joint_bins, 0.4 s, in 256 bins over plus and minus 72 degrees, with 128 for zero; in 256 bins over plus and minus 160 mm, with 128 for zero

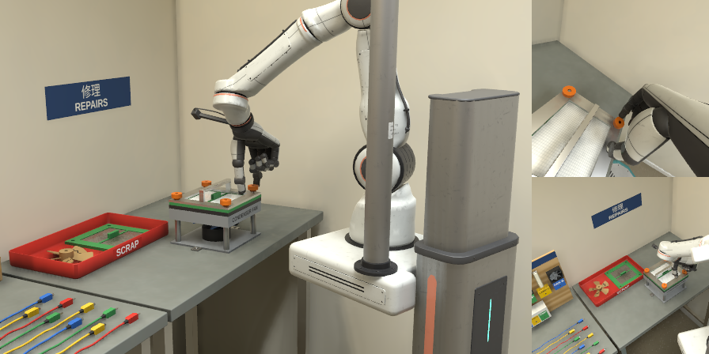R joints -23 2 125 -64 71 95, 506 41 155, 1 0 -100, 40 -92 1, 39, tips 22 26 176, 21 110 178, 9 62 106, -14 57 94, -30 56 84. Torso joints 539. Base. Camera -953 1188 605, 75 -62 -23, -64 -77 0

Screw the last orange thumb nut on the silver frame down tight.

122 123 133 128 132 131 68 128 128 128 127 127 128 128 128 128 128 128 128 128 128 128 128 128 128 128
